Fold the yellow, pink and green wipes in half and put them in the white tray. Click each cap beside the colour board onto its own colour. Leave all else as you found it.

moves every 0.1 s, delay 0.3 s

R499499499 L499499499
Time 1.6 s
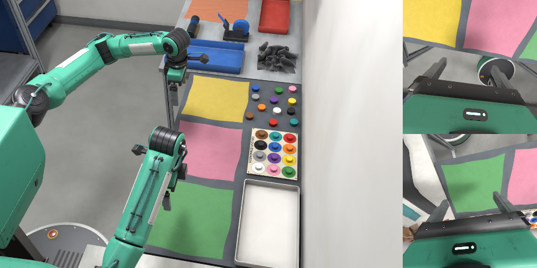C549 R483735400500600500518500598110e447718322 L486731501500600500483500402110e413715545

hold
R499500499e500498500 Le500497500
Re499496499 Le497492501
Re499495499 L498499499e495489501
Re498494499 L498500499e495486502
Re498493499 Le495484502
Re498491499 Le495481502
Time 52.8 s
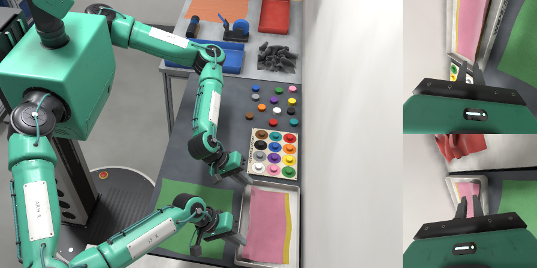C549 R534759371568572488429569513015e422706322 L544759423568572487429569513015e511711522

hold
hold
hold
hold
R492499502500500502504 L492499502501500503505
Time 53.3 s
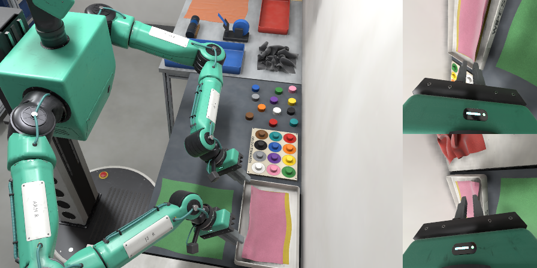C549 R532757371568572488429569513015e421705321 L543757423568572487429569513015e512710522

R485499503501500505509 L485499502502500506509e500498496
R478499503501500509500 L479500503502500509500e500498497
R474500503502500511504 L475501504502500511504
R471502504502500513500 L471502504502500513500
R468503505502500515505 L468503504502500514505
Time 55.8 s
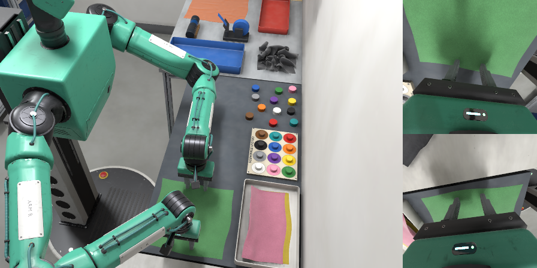C549 R490773375500600500402500518050e417702319 L502774427500600500402500518050e506725519

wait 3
R499500501500500500500
hold
hold
R499501501500500500495 L499501501500500500495
hold
hold
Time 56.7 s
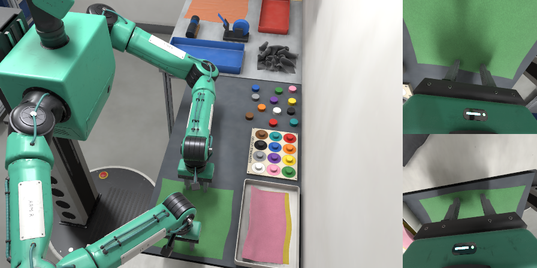C549 R490775375500600500402500518050e417702320 L502775427500600500402500518050e505726519

L500502501
R499501501500500500494 L500502501499500500495
hold
hold
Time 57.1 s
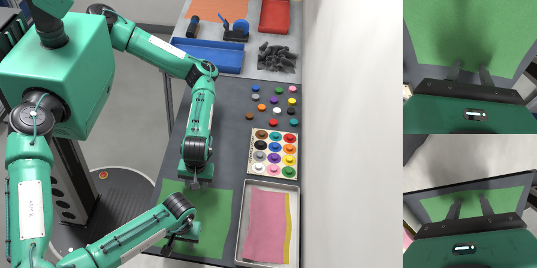C549 R490775375500600500402500518045e417702320 L502775427500600500402500518045e505726519

hold
R499501501500500500495 L500502501500500500494
hold
hold
hold
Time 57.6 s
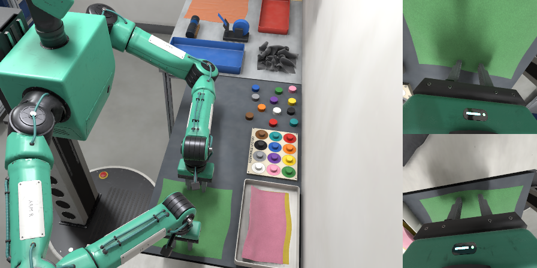C549 R490775376500600500402500518035e417702320 L502775427500600500402500518035e505726519

R500501500500500500495 L499502501500500499495
hold
hold
L500502501
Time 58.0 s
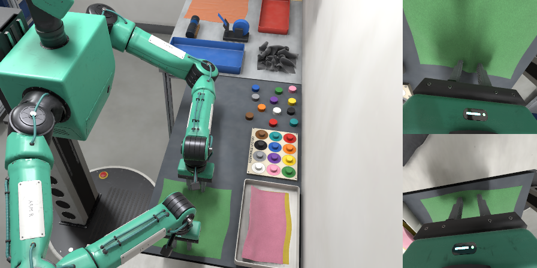C549 R490775376500600500402500518035e417702320 L502775427500600500402500518035e505726519

R499501501500500499494 L500502501500500500495
hold
R499501501500500500500
hold
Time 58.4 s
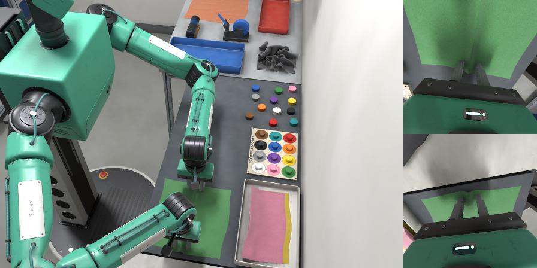C549 R490775376500600500402500518030e417702320 L502775427500600500402500518030e505726519

R499501500500500500496 L500502501500500500494
hold
hold
hold
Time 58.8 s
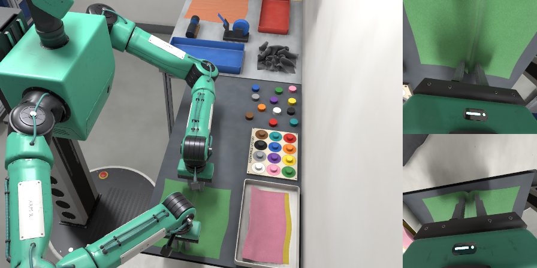C549 R490775376500600500402500518024e417702320 L501775427500600500402500518025e505726519

R500501500500500500494 L500502501500500499495
hold
hold
hold
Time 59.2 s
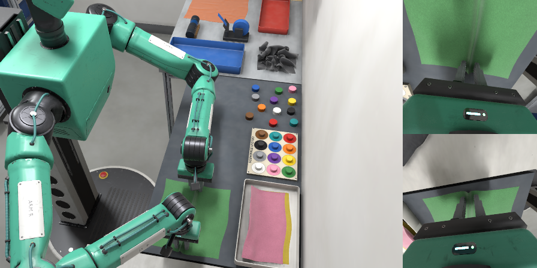C549 R490775376500600500402500518015e417702320 L501775427500600500402500518015e505726519

R500501501500500500495 L500502501500500500495
hold
L500502501500500500497
hold
L500502501500500500504
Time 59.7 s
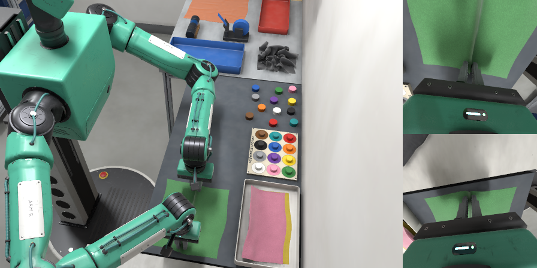C549 R490775376500600500402500518010e417702320 L501775427500600500402500518011e505726519

hold
R499501500500500500497 L500502501500500500497
hold
L499502501500500500504
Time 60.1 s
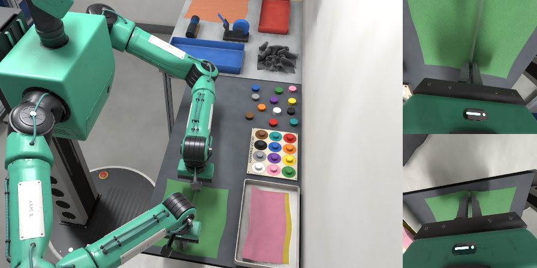C549 R490775376500600500402500518010e417702320 L502775427500600500402500518010e505726519

R499501501500500500504
R499501501500500500495 L500502501500500500495
hold
hold
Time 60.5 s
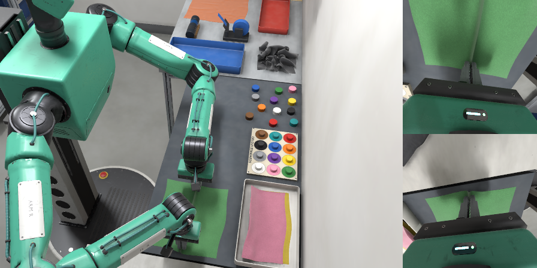C549 R490775375500600500402500518003e417702320 L502775427500600500402500518005e505726519

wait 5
R499497501 L499497501
R499491501 L499492502
R499485500 L499485502
R499480501 L499480502
